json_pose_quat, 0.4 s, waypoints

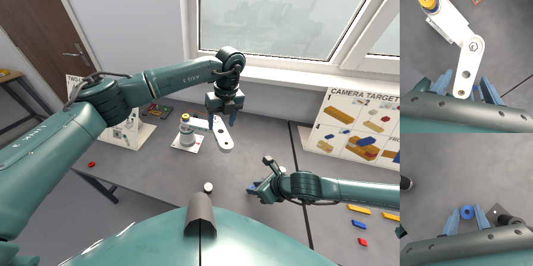R 343 -206 19, 37 29 -88, 61 -79 0, 34. L 486 -75 218, 1 -1 -100, 22 -97 1, 66. Base. Head 0 45. Camera 110 0 550, 71 0 -71, 0 -100 0
{"right": {"position": [0.343, -0.206, 0.019], "rotation": [0.080, -0.918, -0.315, -0.229], "gripper": 0.034}, "left": {"position": [0.486, -0.075, 0.218], "rotation": [0.005, 0.994, 0.113, 0.006], "gripper": 0.066}, "base": [0.000, 0.000, 0.000], "head": [0.001, 0.787]}

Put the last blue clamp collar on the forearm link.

{"right": {"position": [0.343, -0.206, 0.023], "gripper": 0.021}, "left": {"position": [0.486, -0.074, 0.225], "rotation": [0.004, 0.993, 0.120, 0.006]}}
